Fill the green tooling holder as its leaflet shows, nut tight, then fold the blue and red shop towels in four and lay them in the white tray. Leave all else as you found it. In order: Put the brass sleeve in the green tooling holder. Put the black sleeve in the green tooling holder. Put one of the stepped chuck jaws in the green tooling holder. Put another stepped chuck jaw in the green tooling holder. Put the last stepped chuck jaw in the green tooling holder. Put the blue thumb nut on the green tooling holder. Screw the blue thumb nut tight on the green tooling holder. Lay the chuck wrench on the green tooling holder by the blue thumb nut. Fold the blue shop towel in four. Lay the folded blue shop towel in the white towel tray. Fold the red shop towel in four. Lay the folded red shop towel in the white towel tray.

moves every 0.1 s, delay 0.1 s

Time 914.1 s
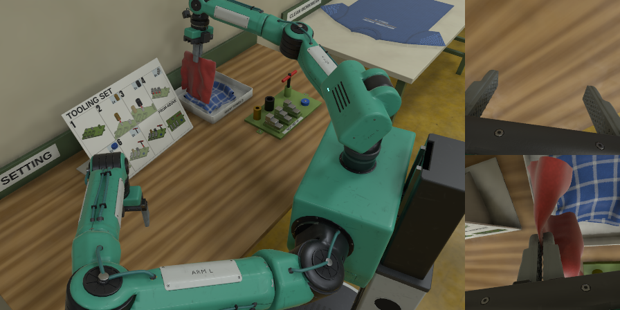C544 R471701592486598485565520573003e560661555 L434721411500600500600500505100e454648322

hold
hold
hold
hold
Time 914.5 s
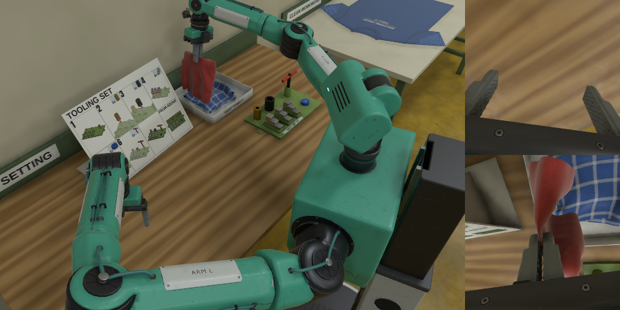C544 R471701592486598485565520573003e560661555 L434721412500600500600500505100e454648322

hold
hold
hold
hold
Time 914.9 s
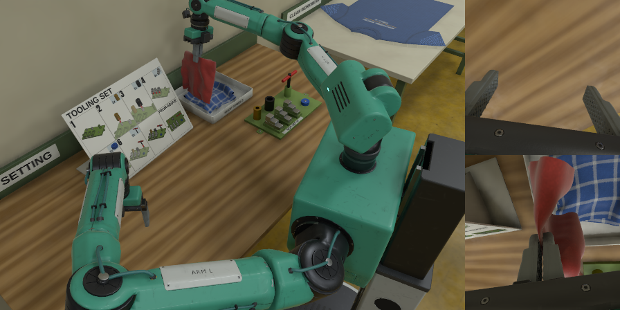C544 R471701592486598485565520573003e560661555 L434721412500600500600500505100e454648322

hold
hold
hold
hold
